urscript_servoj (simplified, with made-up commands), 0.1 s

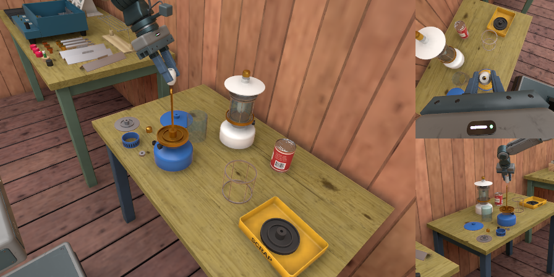R joints 0 28 16 90 -45 64 -81, 636 -2 317, 23 -49 -84, -90 -43 1, 27. Torso joints 405. Base. Camera 257 -586 661, 52 58 -63, 77 -64 5
servoj([-0.0038, 0.4843, 0.2766, 1.5660, -0.7831, 1.1253, -1.4218])
rq_move(193)
set_torso([0.405])
set_base([0.000, 0.000, 0.0000])

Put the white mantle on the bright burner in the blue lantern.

servoj([-0.0070, 0.4920, 0.2732, 1.5761, -0.7900, 1.1119, -1.4079])
rq_move(196)
set_base([0.000, 0.000, 0.0001])
